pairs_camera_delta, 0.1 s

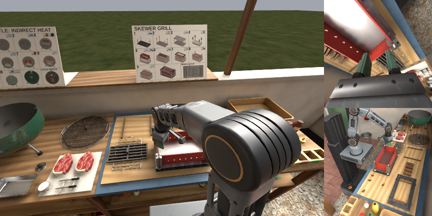R 3 166 626, 1 78 63, -46 56 -69, 38. Base. Camera 718, 0 -77 -63

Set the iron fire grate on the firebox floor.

position x=-61 y=-2 z=+17 rotation rx=+0.0 ry=+12.8 rz=+11.2
